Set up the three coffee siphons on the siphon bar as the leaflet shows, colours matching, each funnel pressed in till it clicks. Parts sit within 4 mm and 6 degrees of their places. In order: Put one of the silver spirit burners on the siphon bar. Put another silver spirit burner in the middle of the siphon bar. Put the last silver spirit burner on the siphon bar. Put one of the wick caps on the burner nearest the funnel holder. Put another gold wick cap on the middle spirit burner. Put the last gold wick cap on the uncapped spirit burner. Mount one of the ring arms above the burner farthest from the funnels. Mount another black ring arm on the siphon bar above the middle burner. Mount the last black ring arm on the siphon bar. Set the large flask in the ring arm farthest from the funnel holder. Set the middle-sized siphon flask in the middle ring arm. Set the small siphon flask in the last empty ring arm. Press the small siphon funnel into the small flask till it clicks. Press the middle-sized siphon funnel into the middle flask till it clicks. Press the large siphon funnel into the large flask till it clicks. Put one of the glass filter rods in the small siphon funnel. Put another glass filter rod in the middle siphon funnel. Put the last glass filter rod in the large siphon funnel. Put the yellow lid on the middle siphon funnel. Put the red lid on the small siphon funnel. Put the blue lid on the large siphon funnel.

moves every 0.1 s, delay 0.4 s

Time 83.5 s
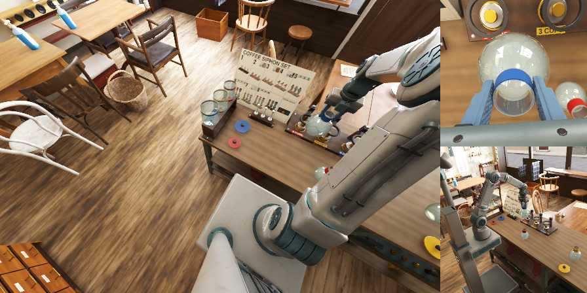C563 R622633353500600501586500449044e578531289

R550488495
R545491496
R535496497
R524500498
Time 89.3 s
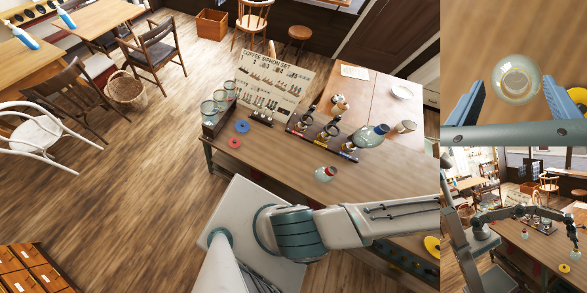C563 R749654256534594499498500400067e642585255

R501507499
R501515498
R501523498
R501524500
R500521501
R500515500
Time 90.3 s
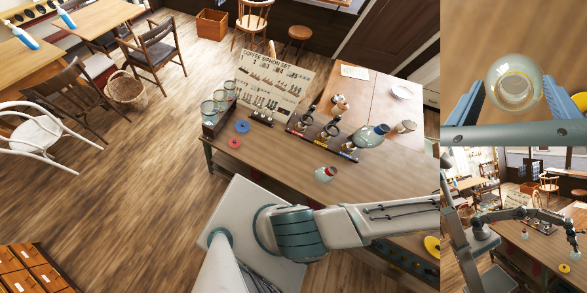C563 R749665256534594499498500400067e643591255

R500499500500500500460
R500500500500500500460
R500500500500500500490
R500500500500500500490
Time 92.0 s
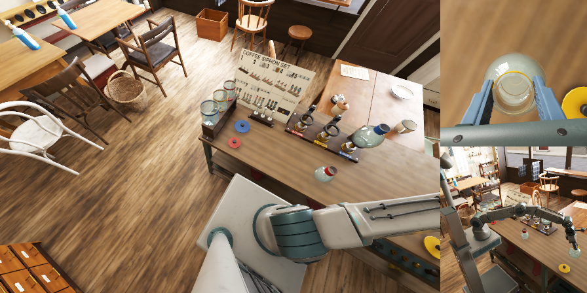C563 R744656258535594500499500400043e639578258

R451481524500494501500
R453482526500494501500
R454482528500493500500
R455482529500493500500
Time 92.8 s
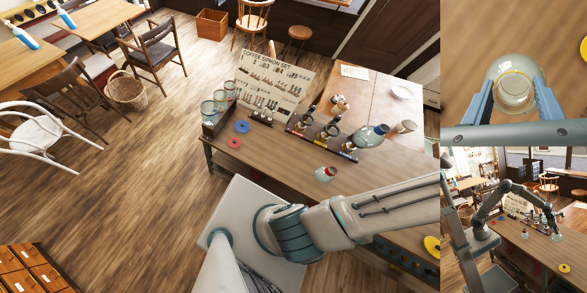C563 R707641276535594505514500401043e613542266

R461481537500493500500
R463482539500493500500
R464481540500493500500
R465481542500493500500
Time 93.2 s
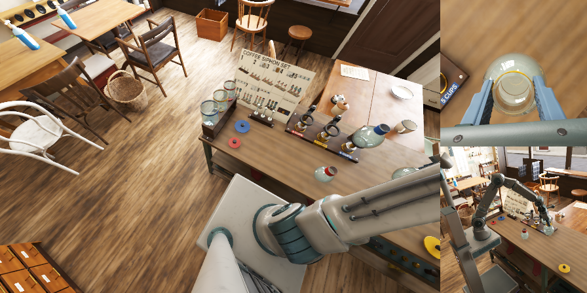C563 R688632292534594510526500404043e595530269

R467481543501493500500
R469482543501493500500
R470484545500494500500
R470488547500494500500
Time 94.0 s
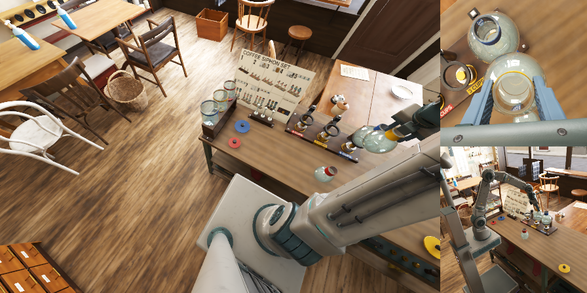C563 R661618325532593516543500410043e577523272

R492528516
R497522507
R499512501
R500504499
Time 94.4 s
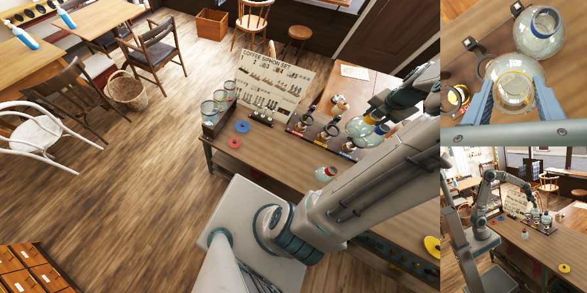C563 R651623344531593518548501412043e576526281

hold
hold
R500503509
R500507519
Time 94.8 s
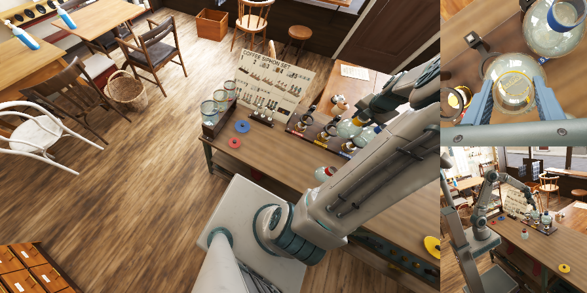C563 R650630346531593518548501412043e577528284

R500513526
R500516526
R500518519
R500518511
R500516504
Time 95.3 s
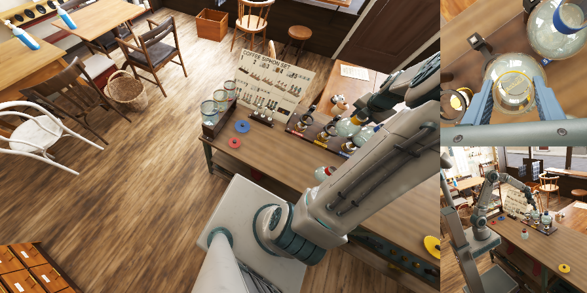C563 R650632350531593518548501412043e578531289

R500512501
R500507500
hold
hold
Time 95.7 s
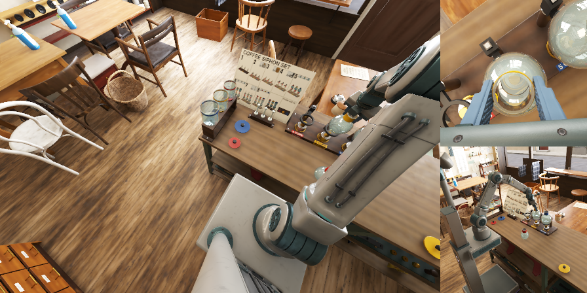C563 R650639357531593518548501412043e580535295

R500500500500500500517
hold
hold
hold
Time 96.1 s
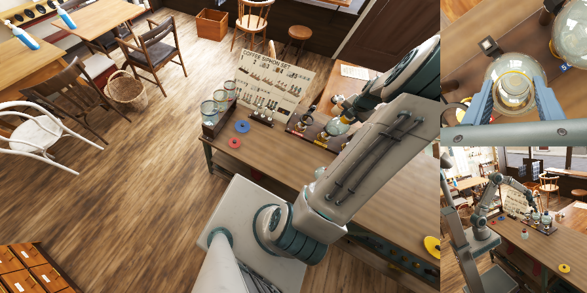C563 R650642358531593518548501412043e581536296

R500499500
R500491500
R500482500
R499473498
R498469494499499501500
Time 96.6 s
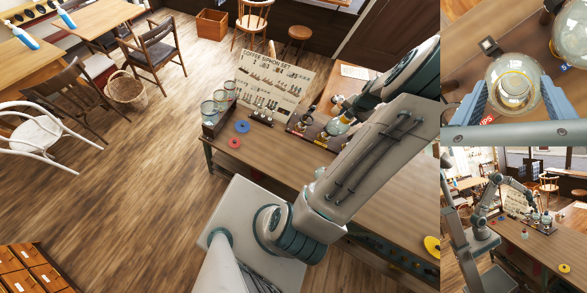C563 R650642358531593518548501412060e581536296

R495476484499498502500
R491488474498497504506
R488504463496496506500
R485516457495494507500
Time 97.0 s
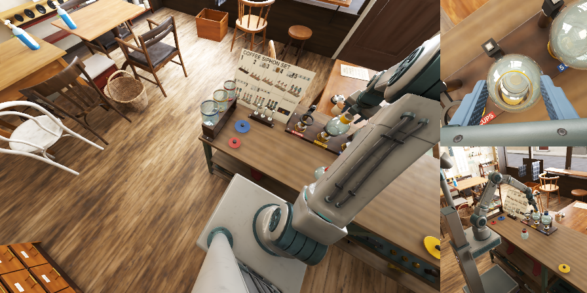C563 R650636357531593518548501412060e579534294

R484524453494493508500
R484526454494492509500
R484526454493492509500
R484526454493493509500
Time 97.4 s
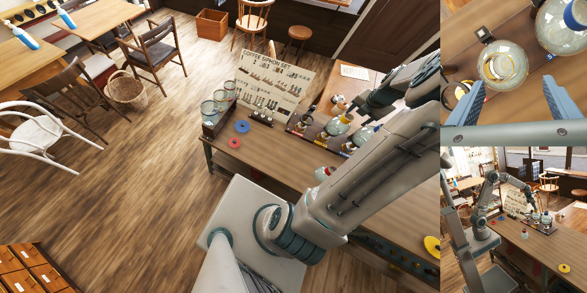C563 R647630348526595517552501414066e578529285

R484526454493493508500
R485527454493493507500
R487527458494494506500
R488526465496496504500
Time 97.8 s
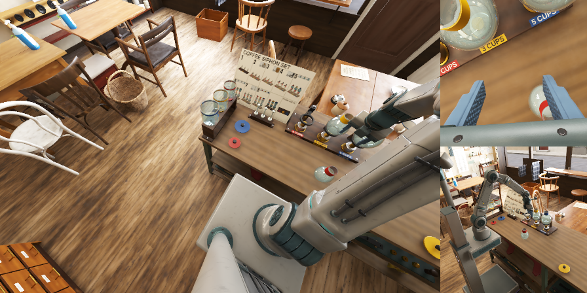C563 R640640328513599510561500421066e581526278

R492523476497498502500
R496518487
R499510495
hold
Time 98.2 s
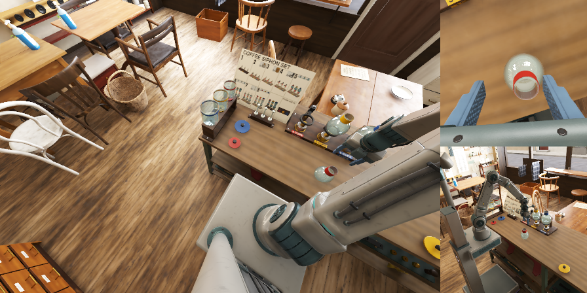C563 R634651310502600502568500427066e585527275

R500500500
R500500500
R500501500
R500506499
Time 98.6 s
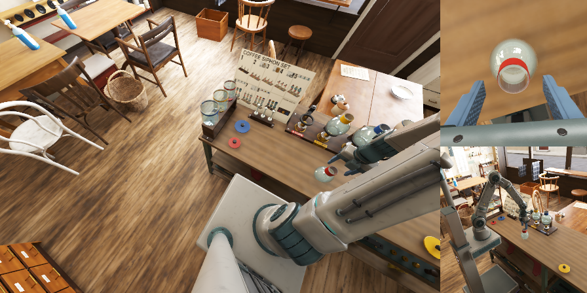C563 R631659303500600500570500428066e588529275

R499513499
R499521500
R499525500
R500522500
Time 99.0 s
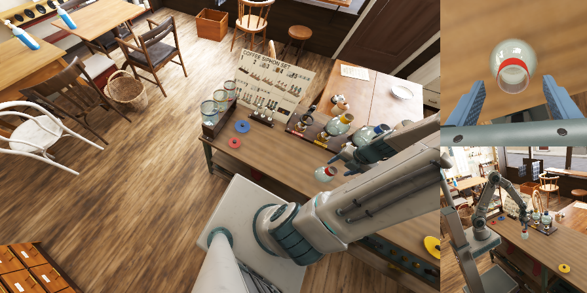C563 R631659303500600500570499428066e588529276

R500515500
R500507500
hold
hold
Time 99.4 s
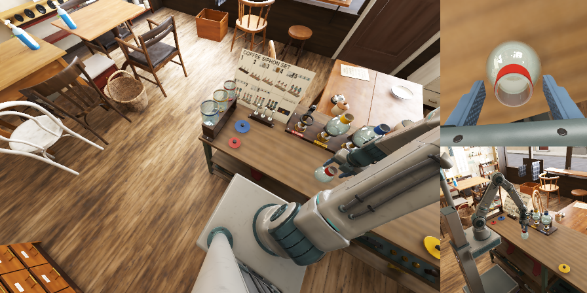C563 R631669302500600499570499428066e594534280

R500500500501500500460
R500500500501500500460
R500500500500500500460
R500500500500500501490
R500500500500500501490
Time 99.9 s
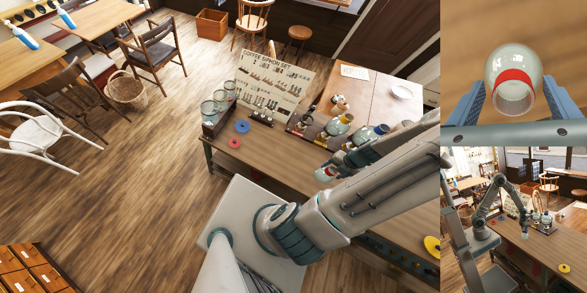C563 R631671302500600500570500428066e595535281

R500500499500500500490
hold
hold
R500500500
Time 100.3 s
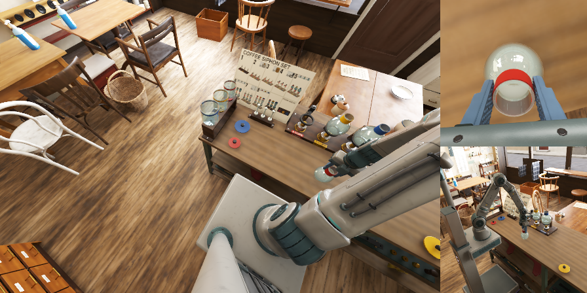C563 R631671302500600500569500428044e596535280

hold
hold
R500492500
R500482501
R499469506
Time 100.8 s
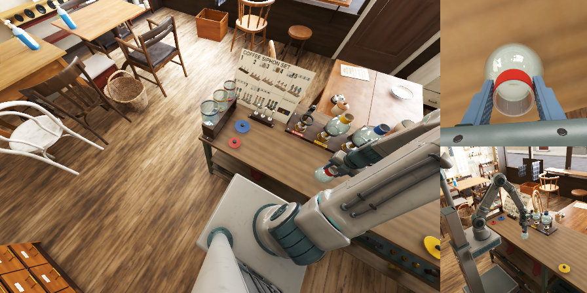C563 R631671302500600500570500428044e596535280

R498461512
R497459523
R496461532
R495466541
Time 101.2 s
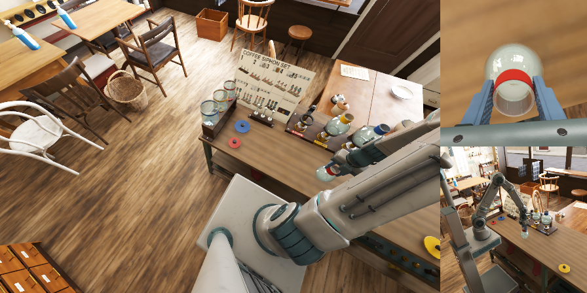C563 R631666303500600500570500428044e594533279

R494471545
R494476547501500500500
R494478548
R494479549
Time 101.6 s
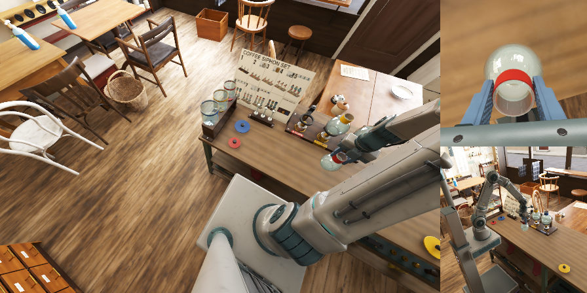C563 R629648316500600500570500428044e582526277

R494479549501500499500
R494479549
R494480549
R494488545
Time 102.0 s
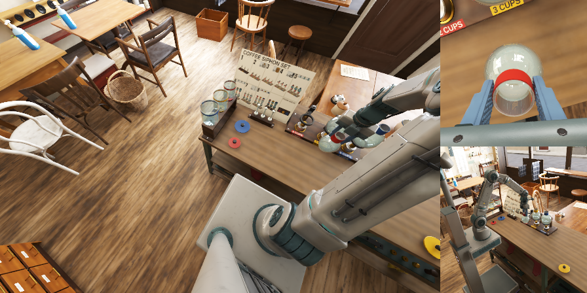C563 R627639333500600500569500428044e580527281

R495496538
R497506525
R498511513
R500509504
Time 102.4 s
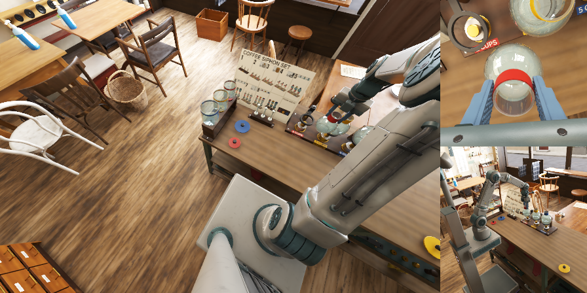C563 R624631356501600501570500428044e579532291

R500503501
hold
hold
R498503509
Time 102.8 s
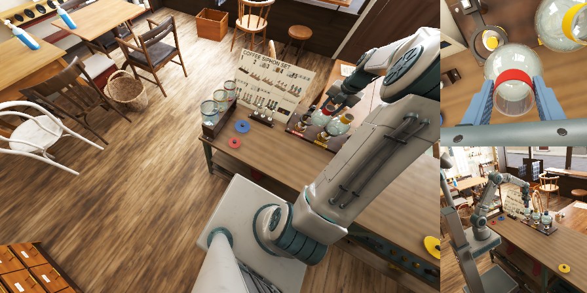C563 R623634363501600501570500428044e580536296

R496507518
R494513525
R493516526
R495518519
R498518511
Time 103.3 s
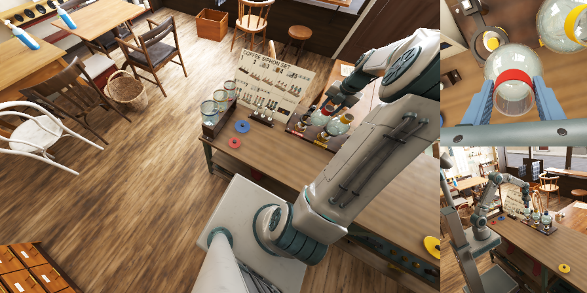C563 R623635365501600501570501428044e580538299

R499516504
R500513502
R500507501
hold
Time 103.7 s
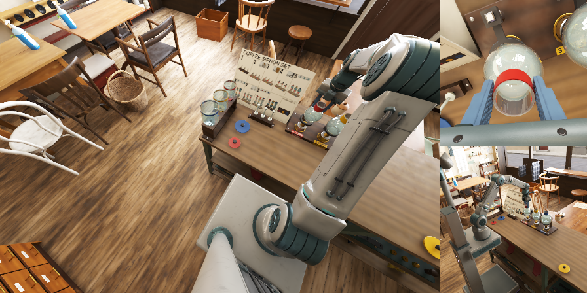C563 R621641374501600501570500428044e581543305

hold
R500500500500500500517
hold
hold
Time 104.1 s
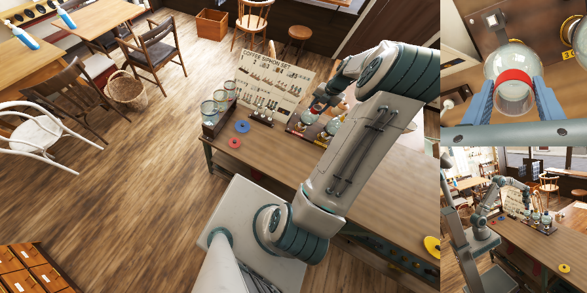C563 R621647375501600501570500428044e582546307

hold
R500499499
R500491499
R499481500
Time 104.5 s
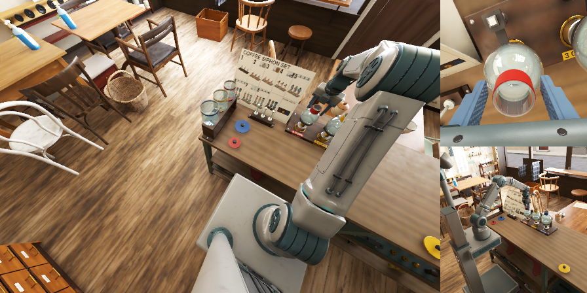C563 R621647375501600501569500428061e582546307

R495471502
R488467504
R473473509500499500500
R459483514500498500528
R449492519500497500500
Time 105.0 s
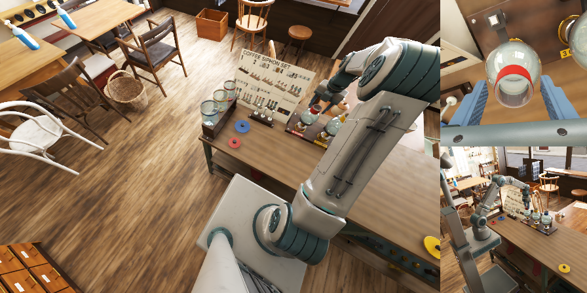C563 R620640375501600501569501428061e580543305

R446496520500496500500
R445499519500496500500
R445499519500496501500
R445499519499496501500
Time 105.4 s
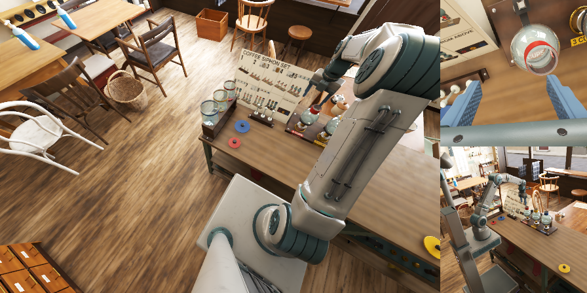C563 R605632381501600502571500430089e573540304

R446499520499495500500
R445499520500495500500
R445499519500495500500
R446499519500495501500
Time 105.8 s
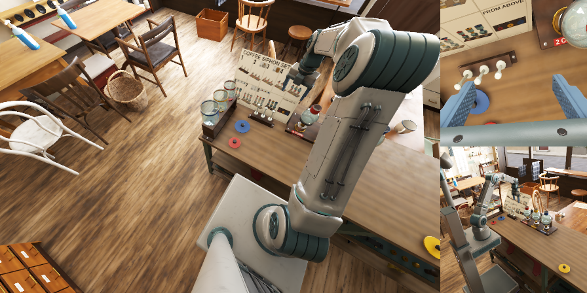C563 R585631388500600501575501434089e566540307

R446499520500495501500
R445499520500496500500
R445499519500496500500
R445499519500496500500
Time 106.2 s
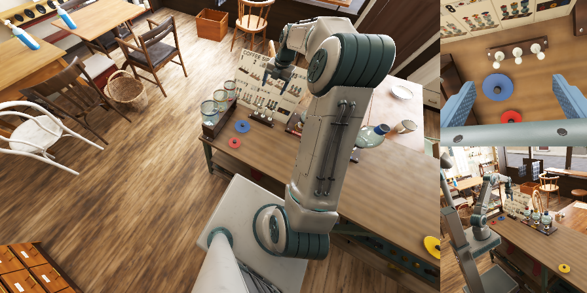C563 R562631396501600500579500439089e557543312

R446499519500496500500
R448500518500496500500
R453501516
R465503512
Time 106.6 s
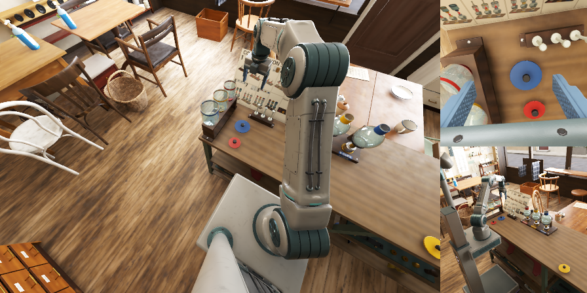C563 R539630404500600500583500444089e547550318

R477505508
R489504504
hold
R500500500
